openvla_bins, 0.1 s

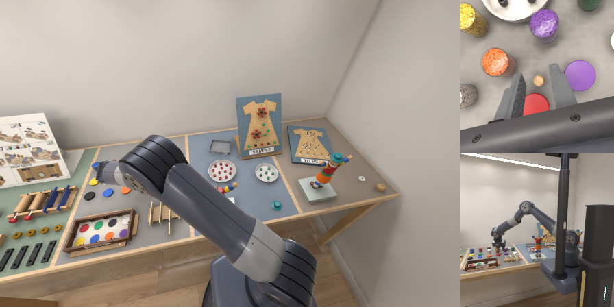R -366 103 793, 10 19 98, 98 13 -12, 32. Base. Camera 700, 0 -67 -74

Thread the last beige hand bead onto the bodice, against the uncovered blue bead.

128 128 128 128 128 128 74 128 128 128
